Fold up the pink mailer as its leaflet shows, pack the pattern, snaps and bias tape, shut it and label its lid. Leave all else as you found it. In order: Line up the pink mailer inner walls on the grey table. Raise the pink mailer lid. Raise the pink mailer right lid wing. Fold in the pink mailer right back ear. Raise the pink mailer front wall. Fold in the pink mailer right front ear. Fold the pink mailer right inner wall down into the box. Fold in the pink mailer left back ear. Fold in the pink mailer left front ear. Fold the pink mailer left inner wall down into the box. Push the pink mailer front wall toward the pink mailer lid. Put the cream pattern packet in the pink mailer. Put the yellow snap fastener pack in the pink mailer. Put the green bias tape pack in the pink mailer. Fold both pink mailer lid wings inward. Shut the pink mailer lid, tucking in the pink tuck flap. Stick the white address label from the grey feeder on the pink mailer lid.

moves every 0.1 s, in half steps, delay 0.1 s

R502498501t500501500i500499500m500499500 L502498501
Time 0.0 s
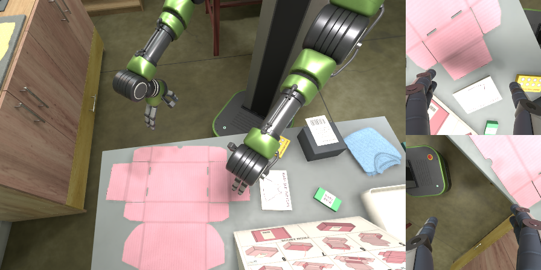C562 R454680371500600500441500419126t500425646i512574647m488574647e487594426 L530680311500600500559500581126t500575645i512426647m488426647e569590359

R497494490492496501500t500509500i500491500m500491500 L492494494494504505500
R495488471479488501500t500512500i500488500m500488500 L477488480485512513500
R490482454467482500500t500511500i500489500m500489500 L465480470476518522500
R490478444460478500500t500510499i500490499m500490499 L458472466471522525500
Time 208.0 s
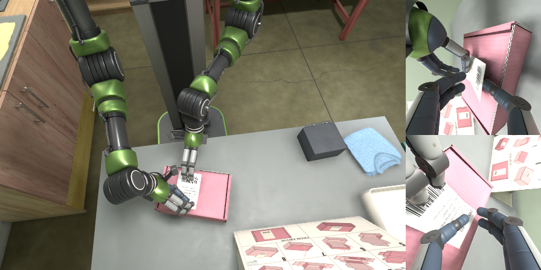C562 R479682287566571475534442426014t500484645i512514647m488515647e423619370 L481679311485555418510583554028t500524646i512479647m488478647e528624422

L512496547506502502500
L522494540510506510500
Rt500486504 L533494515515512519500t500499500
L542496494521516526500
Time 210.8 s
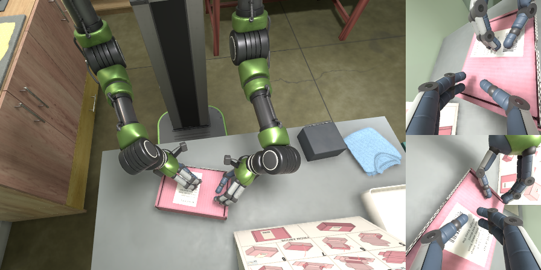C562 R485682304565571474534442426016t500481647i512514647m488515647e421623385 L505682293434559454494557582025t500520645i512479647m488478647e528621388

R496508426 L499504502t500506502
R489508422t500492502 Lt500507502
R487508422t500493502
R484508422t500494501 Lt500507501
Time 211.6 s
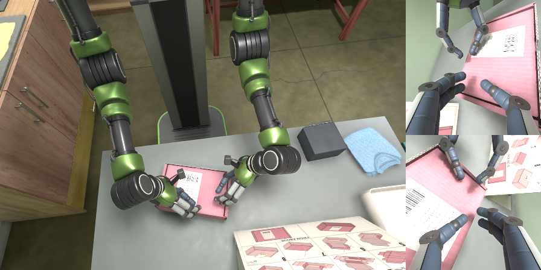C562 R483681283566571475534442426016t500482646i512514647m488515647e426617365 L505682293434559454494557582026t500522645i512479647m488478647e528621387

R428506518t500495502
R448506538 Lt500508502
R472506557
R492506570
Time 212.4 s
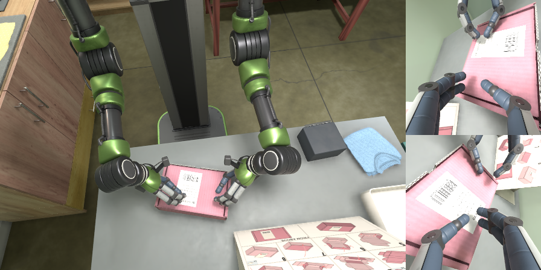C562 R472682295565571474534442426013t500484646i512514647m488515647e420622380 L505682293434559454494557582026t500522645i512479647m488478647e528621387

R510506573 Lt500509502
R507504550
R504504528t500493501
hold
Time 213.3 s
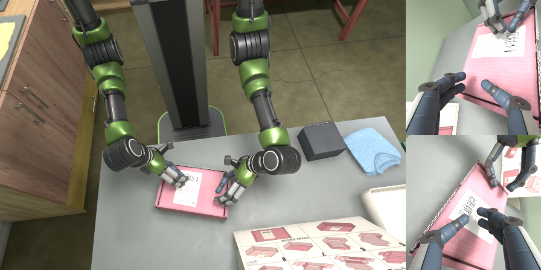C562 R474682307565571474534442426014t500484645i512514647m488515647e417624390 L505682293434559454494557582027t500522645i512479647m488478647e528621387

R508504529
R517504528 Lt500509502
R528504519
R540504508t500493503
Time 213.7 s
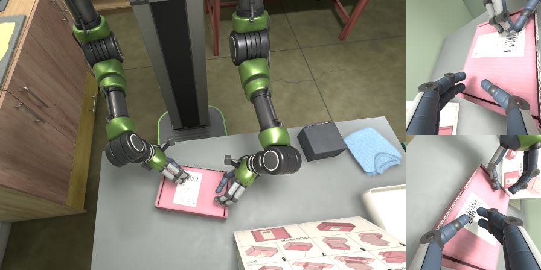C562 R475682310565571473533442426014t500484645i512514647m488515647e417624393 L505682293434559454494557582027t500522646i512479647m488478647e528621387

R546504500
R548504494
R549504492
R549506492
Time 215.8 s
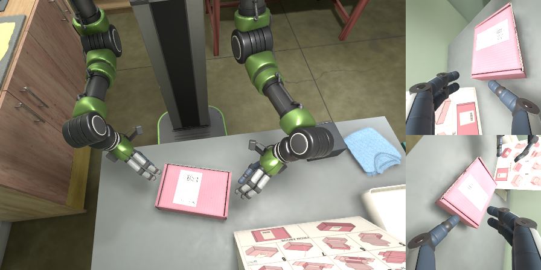C562 R450666310562571466541434437050t500466646i512533647m488533647e414625404 L523667296433558454514570570051t500535646i512467647m488467647e531622391

R480496503498500503500 L508494503497502498500
hold
hold
hold
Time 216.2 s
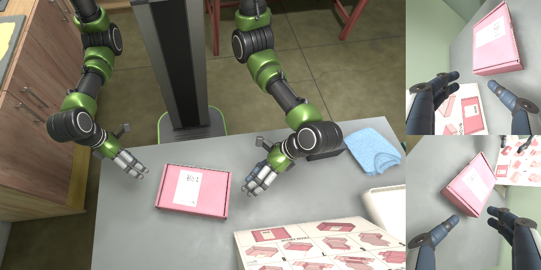C562 R443665310561571464542433439050t500466646i512533647m488533647e414625405 L526665297433558454517572567050t500535646i512467647m488467647e531622392

hold
hold
hold
hold
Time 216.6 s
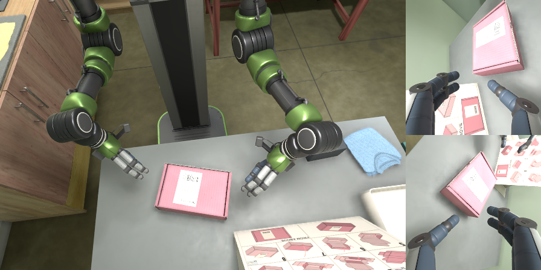C562 R443665310561571464542433439050t500466646i512533647m488533647e414625405 L526665297433558454517572567050t500535646i512467647m488467647e531622392

hold
hold
hold
hold
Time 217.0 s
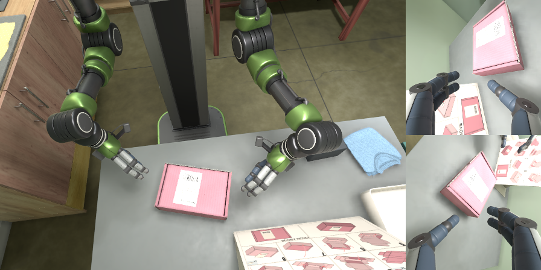C562 R443665310561571464542433439050t500466646i512533647m488533647e414625405 L526665297433558454517572567050t500535646i512467647m488467647e531622392

done
